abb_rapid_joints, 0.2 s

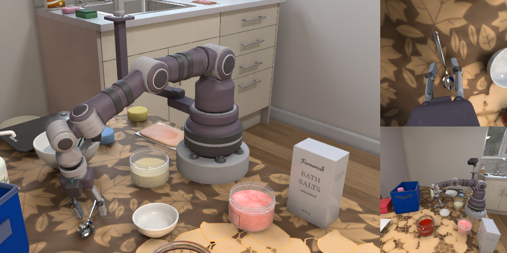R joints -4 79 -2 39 22 77 -64, 318 -22 20, -26 -13 -96, -71 69 10, 32. Camera 645 576 492, -64 -65 -41, -71 70 1
MoveAbsJ [-3.9,79.0,-2.1,38.8,21.6,76.8,-63.9], vmax, fine, tool0;
g_MoveTo 32.0;

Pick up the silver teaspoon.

MoveAbsJ [-1.6,74.3,1.7,46.0,23.1,72.0,-65.2], vmax, fine, tool0;
